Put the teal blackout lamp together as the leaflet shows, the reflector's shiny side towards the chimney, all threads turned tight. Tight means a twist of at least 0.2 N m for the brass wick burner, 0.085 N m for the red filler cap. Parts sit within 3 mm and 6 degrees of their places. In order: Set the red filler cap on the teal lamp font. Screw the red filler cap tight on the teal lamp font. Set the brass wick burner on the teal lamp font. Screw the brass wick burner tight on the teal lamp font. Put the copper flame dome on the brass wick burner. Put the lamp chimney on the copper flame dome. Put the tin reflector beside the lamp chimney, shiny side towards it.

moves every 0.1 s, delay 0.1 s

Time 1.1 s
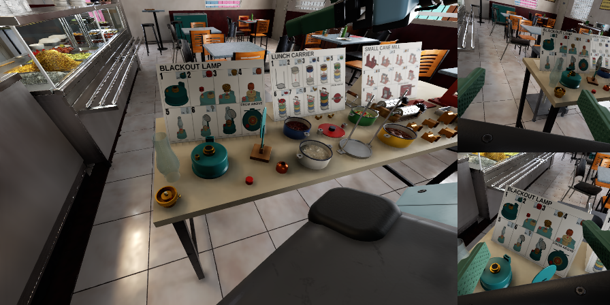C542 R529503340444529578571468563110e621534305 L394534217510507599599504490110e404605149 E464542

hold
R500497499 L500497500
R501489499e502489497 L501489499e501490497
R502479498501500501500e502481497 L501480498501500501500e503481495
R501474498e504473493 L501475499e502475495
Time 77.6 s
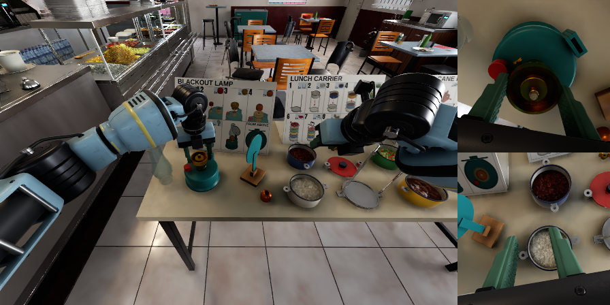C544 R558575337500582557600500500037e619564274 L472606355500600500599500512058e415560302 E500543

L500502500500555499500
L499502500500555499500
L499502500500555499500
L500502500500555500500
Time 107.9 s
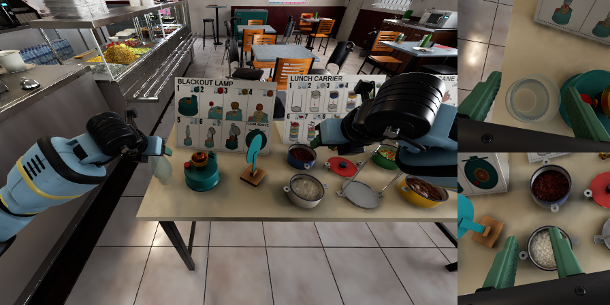C544 R558574337500582557600500500037e619564274 L438599356504580559600500493074e380581276 E500543

L500501501
L500500500500500500492
hold
L500500500500500500492
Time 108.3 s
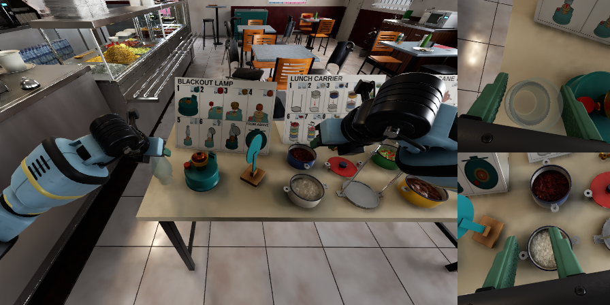C544 R558574337500582557600500500037e619564274 L438600357504580559600500493058e380581276 E500543

hold
L500500500500500500492
hold
L500500500500500500492
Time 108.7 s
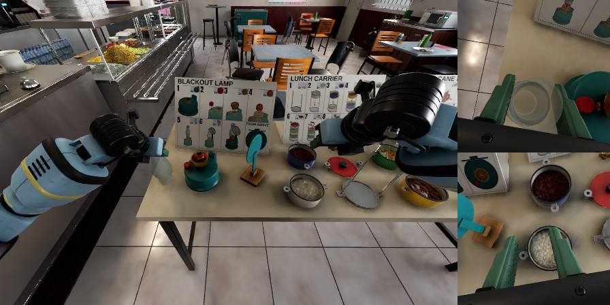C544 R558574337500582557600500500037e619564274 L438600357504580559600500493043e380581276 E500543

hold
hold
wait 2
L500489500
L501477500
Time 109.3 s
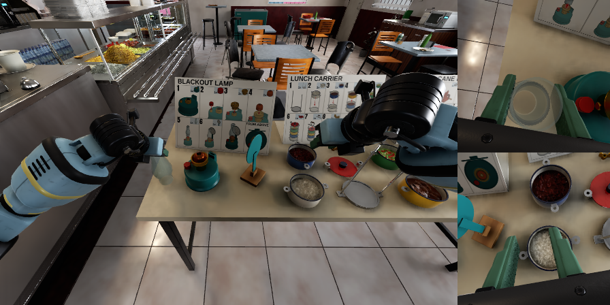C544 R558574337500582557600500500037e619564274 L438600357504580559600500493042e380581276 E500543

L505464502500502500500
L511457503500503500500
L520451506500505499500
L527449507500507500500
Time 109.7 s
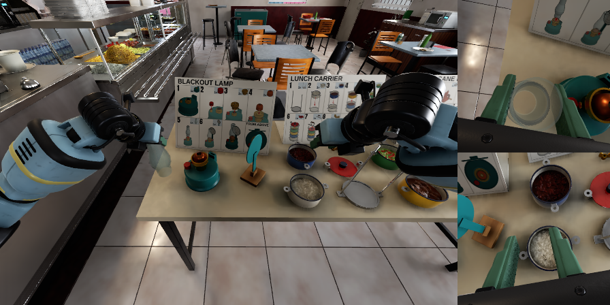C544 R558574337500582557600500500037e619564274 L440586358506580559600500490042e382576282 E500543

L534449507500509500500
L539454506500510500500
L542465503501511499500
L542480500501510499500
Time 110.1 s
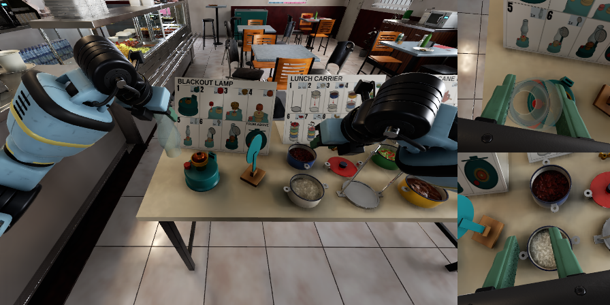C544 R558574337500582557600500500037e619564274 L454565360513581558597500477042e393565293 E500543

L535497497500507500500
L526509496500505500500
L514517497
L504516499
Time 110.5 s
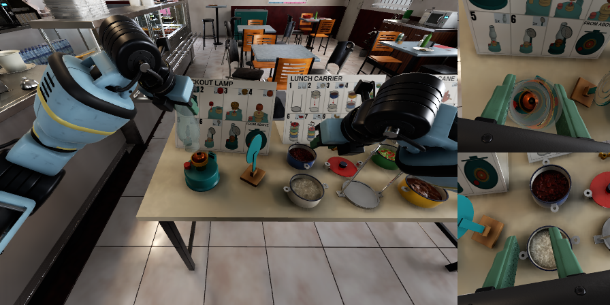C544 R558574337500582557600500500037e619564274 L469562359520580556594500466042e402562298 E500543

L500510500
hold
hold
hold
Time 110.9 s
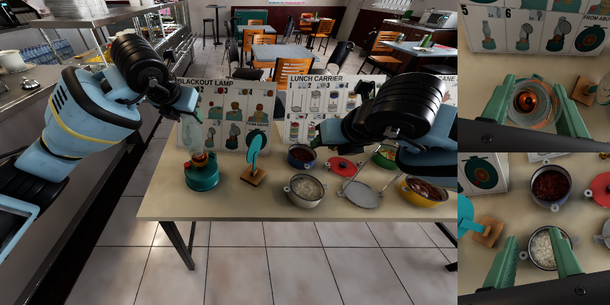C544 R558574337500582557600500500037e619564274 L471566359521580556594500466042e402565297 E500543

L504503500
L508507501
L506511501
L502512500
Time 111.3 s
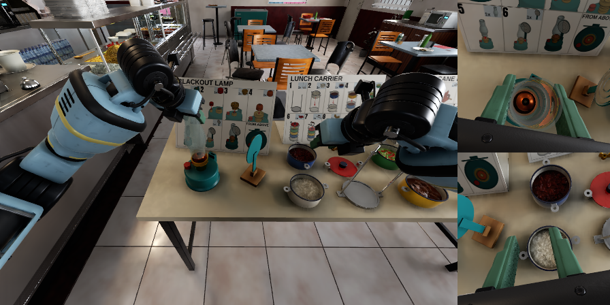C544 R558574337500582557600500500037e619564274 L472568359520580556594500466042e403566297 E500543

L500510499
L500506500
L500505500
L500505500
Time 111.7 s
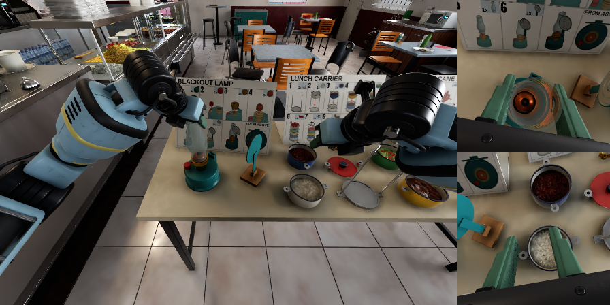C544 R558574337500582557600500500037e619564274 L473572359521580556594500466042e403568297 E500543

hold
hold
hold
L500505500
L500509500500500500523
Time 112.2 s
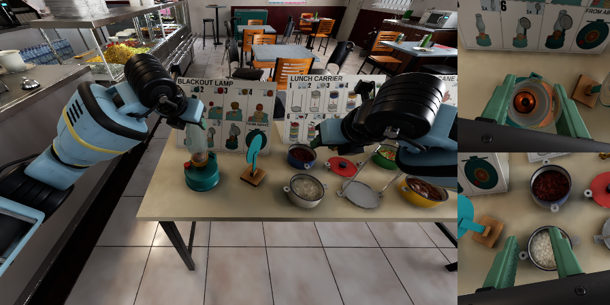C544 R558574337500582557600500500037e619564274 L473573359521580556594500466042e403569296 E500543

L500507500
hold
hold
hold
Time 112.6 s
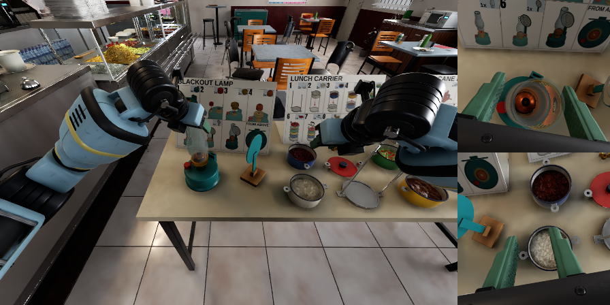C544 R558574337500582557600500500037e619564274 L473576359521580556594500466065e402570296 E500543

hold
R491495498499501501500 L498491493
R480488495498503502500e486489517 L495481487
R467481492497506503500e479475526 L493474482
R457478490497509504500e473465531 L492473479
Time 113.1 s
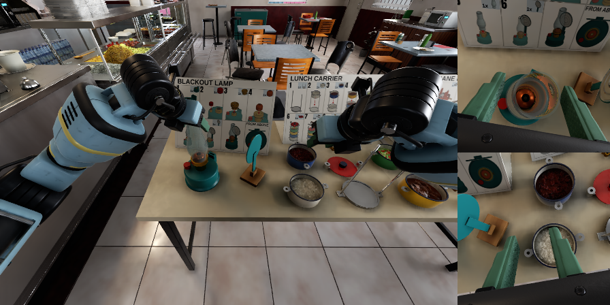C544 R554572337500583556600501498037e616562278 L472572356520580556594500466065e401569296 E500543

R450480491497513507500e467462532 L487477476500499502500e485481499
R449485494497515509500e464462528 L481486476499498503500e474475494
R451497500498517508500e461465524 L469500478499497504500e465482486
R454509506499519504500e456468521 L456513480499496505500e461496477
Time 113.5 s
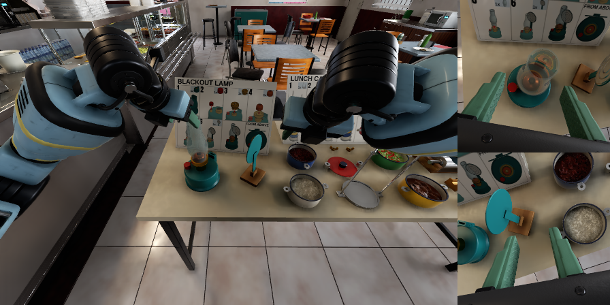C544 R533564333502585552597511479037e602546291 L466563346518581556594502467065e394561295 E500543

R459521513500520497500e449471520 L447521481499495506500
R464527517501519492500e441473517 L445521482499495506500
R472528516501515490500e445477511 L449520482498496506500
R480522514502510491500e455481505 L458514483499497506500
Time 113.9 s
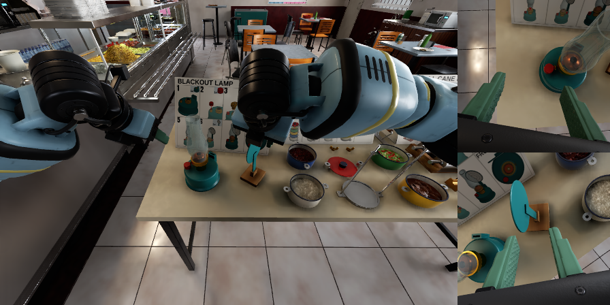C544 R515572338519585548587508452037e580533300 L444570338507582557596510474065e376561282 E500543

R489517511501506494500e470493503 L471510486499498505500
R495513507500503497500 L481507491499499503500
R499507504 L491503496
hold
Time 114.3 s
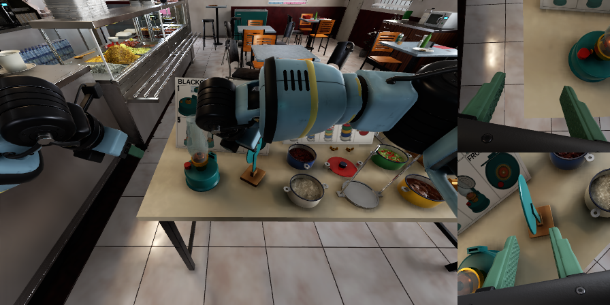C544 R509580343533582546581500442037e565529302 L430575333500583556596516477065e366561271 E500543

hold
hold
R504507505500501500500
R508515510500502500500
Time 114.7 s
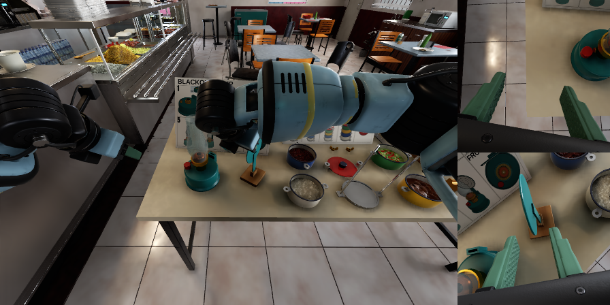C544 R509581344533582547582500442037e565529302 L429575332499583556596516477065e366561271 E500543

R510520512
R509520512501501500500
R507517510
R506514508500500500500
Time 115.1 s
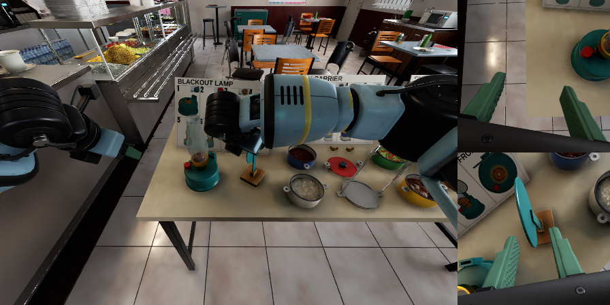C544 R513588348534582546580500440037e567534303 L429575332499583556596516477065e366561271 E500543

R504510506
R503507504500500500463
hold
R501501500
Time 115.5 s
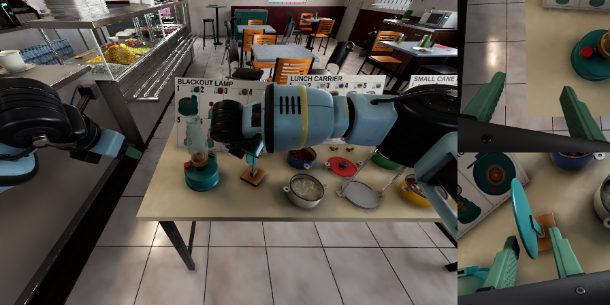C544 R515593351535582546580500440037e568537303 L429575332499583556596516477065e366561271 E500543

R500500500
L500501500
hold
hold
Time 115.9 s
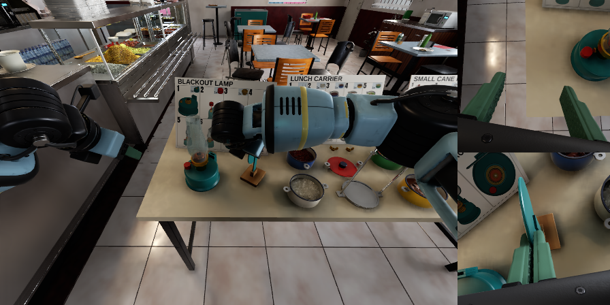C544 R515593351534582546580500440002e568537303 L430576332499583556596516477065e366561271 E500543

hold
R500488500
R500477500
R500472500
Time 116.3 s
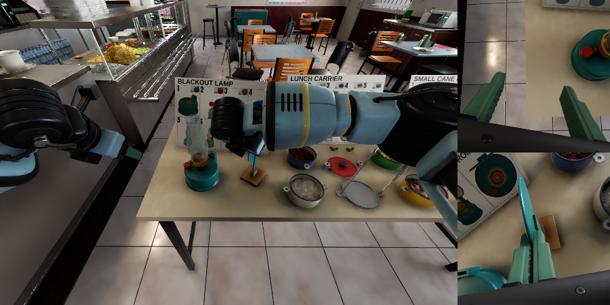C544 R515591351534582546580500440002e568536303 L429576332499583556596516477065e366561270 E500543

R499472501500499500500
R494478505500492500500
R487486510500482500500
R482489515500471499500
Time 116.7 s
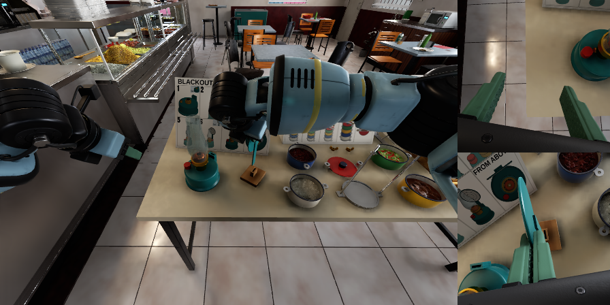C544 R513579353530582549585500448002e569530302 L429576332499583556596516477065e366561271 E500543

R479488518500462499500e516494496
R479489517499458500500e520498496
R480491514499457500500e522503496
R480494511499458500500e519508497
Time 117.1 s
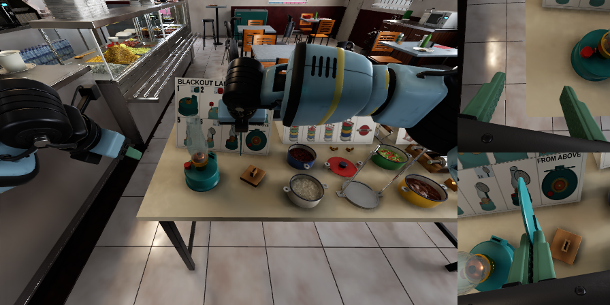C544 R505575359504582557600499494002e574528301 L430576332499583556596516477065e366561271 E500543

R478494510500458501500e512509499
R475496508500459501500
R473498505500461500500 L500500500
R473499503500468500500
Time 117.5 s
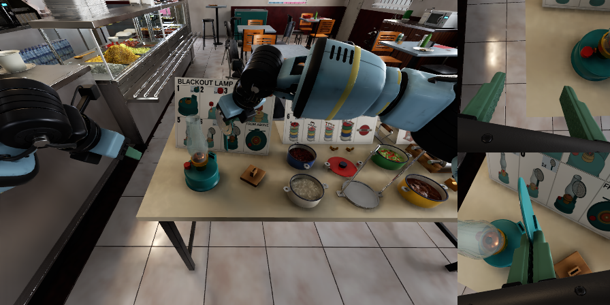C544 R494572364466582546580500560002e579532300 L429576332499583556596516477065e366561271 E500543

R476501502500476500500
R484505501500485500500
R493509500
R499508500500499500500
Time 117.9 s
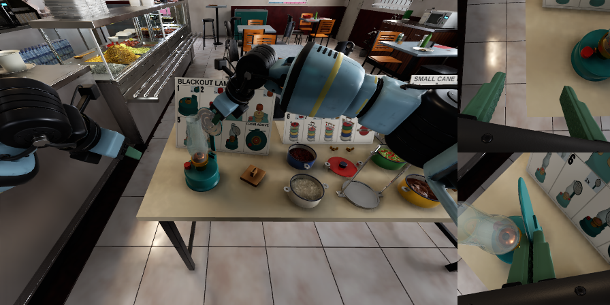C544 R485573365453582533558500582002e573537302 L430576332499583556596516477065e366561271 E500543

hold
hold
hold
R498500500
R496499500
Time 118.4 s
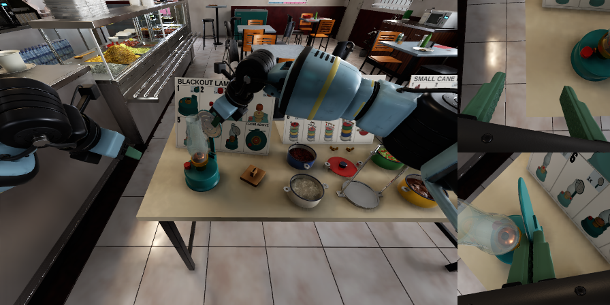C544 R485575365453582533557500582002e573538302 L430576332499583556596516477065e366561271 E500543

R497501500
R499503500
R500505499
R500505499
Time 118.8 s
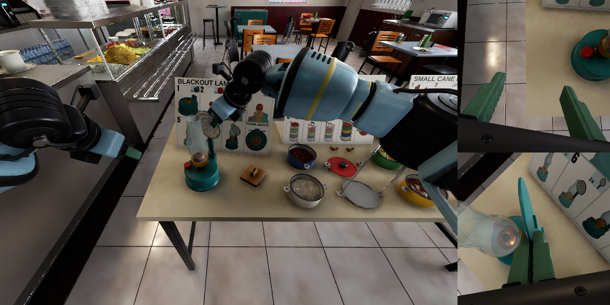C544 R484575365453582533557500582002e572538303 L430576332499583556596516477065e366561271 E500543

R500505500
R500505500
hold
hold
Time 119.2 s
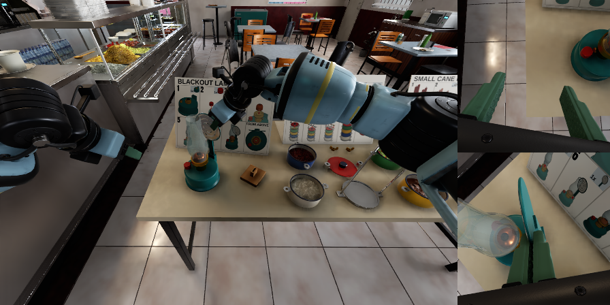C544 R484578365453582533557500582002e572539303 L430576332499583556596516477065e366561271 E500543

hold
R500508500500499501500
R501517501499499501500
R501520501498500501500
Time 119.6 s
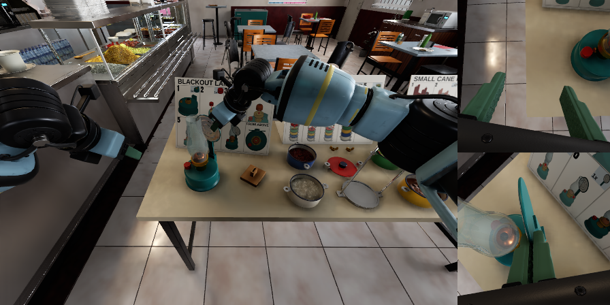C544 R484579365453582533557500582002e572540303 L430575332499583556596516477065e366561271 E500543

R500516501
R499509499500500500500
R499502498501500500500
R499500498501500500500
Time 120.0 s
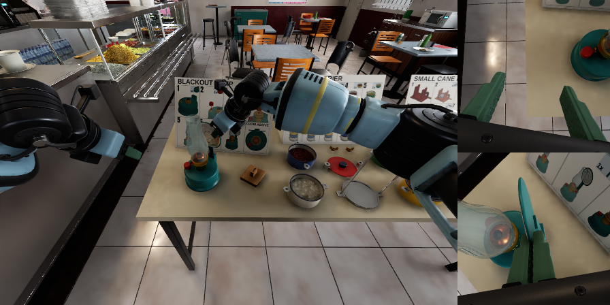C544 R484586365453582532557501582002e572544303 L429576332499583556596516477065e366561271 E500543

R499500499501500500524
R499500499
hold
hold
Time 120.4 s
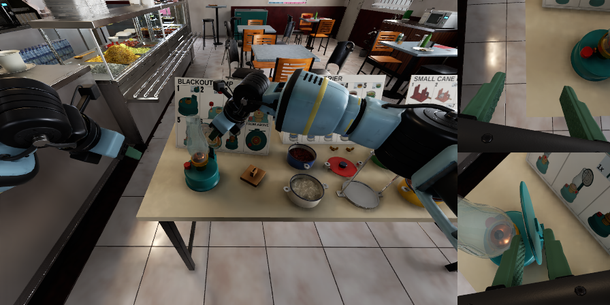C544 R484586365453582533557500582026e573544303 L430576332499583556596516477065e366561271 E500543

hold
hold
R506490496
R511481492
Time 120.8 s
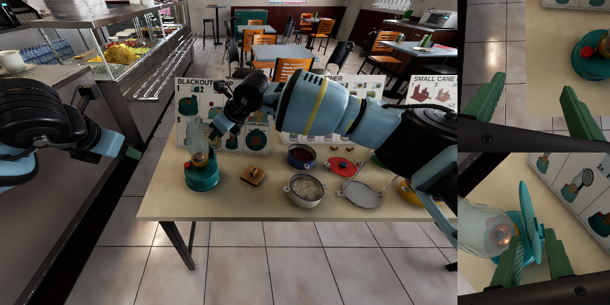C544 R484586364453582533557500582026e573544303 L430576332499583556596516477065e366561271 E500543

R513479490
R513484486500501499500
R515489475501505498500
R518493463502510497500
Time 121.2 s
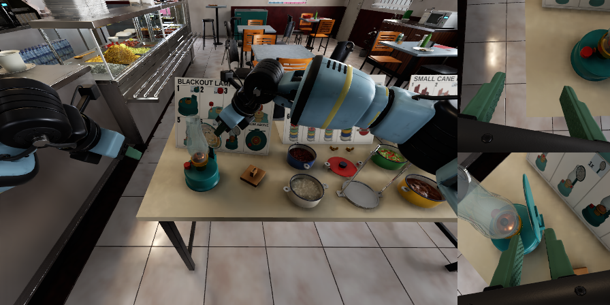C544 R490577359454582534559499581026e580540301 L430576332499583556596516477065e366561271 E500543

R525494453502515496500
R531494448502519496500e526478486
R531497450503517496500e524480486
R527499457502513497500
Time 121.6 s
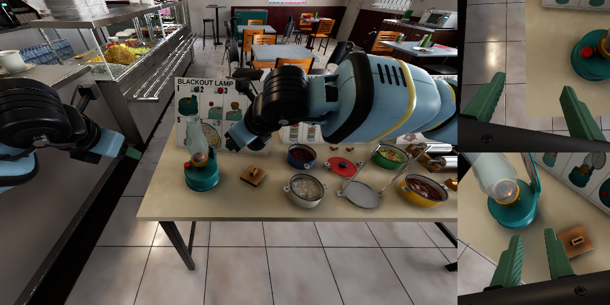C544 R501575338468583547576492565026e592532296 L430576332499583556596516477065e366561271 E500543

R519500468501508498500
R512500480501504498500
R506501490
hold
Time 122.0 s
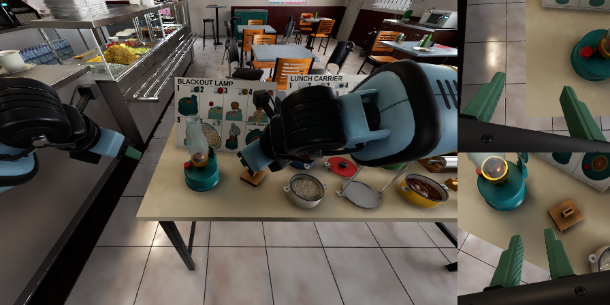C544 R508575326476582552582488557026e598529292 L429575332499583556596516477065e366561271 E500543

hold
hold
hold
hold
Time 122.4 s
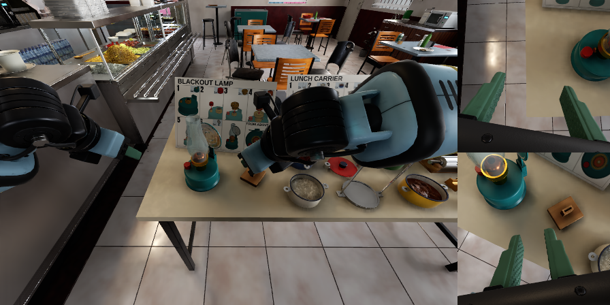C544 R509575325476582551582488556026e598528292 L430575332499583556596516477065e366561271 E500543

hold
hold
hold
hold
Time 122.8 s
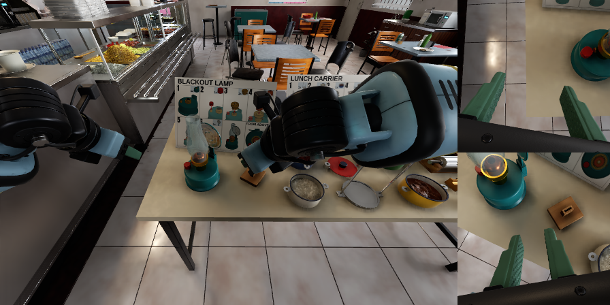C544 R509575325476582551582488557026e598528292 L430575332499583556596516477065e366561271 E500543

hold
